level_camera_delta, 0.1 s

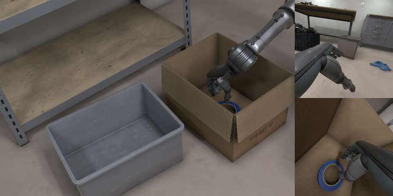R 155 1025 1083, 9 99 -5, -58 9 81, 48, tips 18 23 148, 25 88 149, 5 89 149, -15 89 145, -33 92 130. L 717 842 92, -77 63 12, 40 32 86, 114, tips 18 13 147, 25 -124 148, 5 -124 149, -15 -125 145, -33 -123 122. Camera 1111, -8 68 73, 99 12 0

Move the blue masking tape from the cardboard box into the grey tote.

R497520505500500500491t500505500i500495500m500495500r500495500l500495500 L500500500
